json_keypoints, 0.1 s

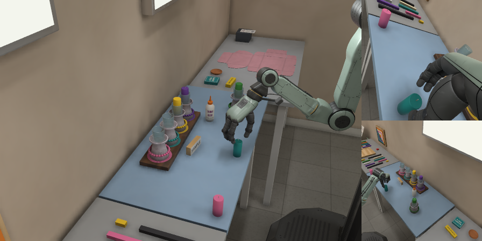R 446 216 917, 0 0 -100, 62 78 0, 51, tips 19 21 148, 31 91 150, 8 91 150, -13 48 80. Base. Camera 151 1353 1699, 38 -77 -52, -90 -44 -1
{"arm": {"points": [446.2, 216.7, 1036.5, 423.7, 188.4, 916.7, 468.1, 244.2, 916.4], "thumb": [19.1, 20.8, 148.4], "index": [30.8, 91.2, 149.8], "middle": [8.3, 91.2, 149.8], "ring": [-13.3, 48.2, 79.7]}, "base": [0.0, 0.0, 0.000]}

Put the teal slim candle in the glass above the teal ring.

{"arm": {"points": [446.5, 216.3, 1034.0, 424.2, 188.2, 914.1, 468.5, 243.8, 913.8], "middle": [8.3, 90.9, 149.7], "ring": [-13.3, 48.2, 79.9]}, "base": [0.1, 0.0, 0.000]}
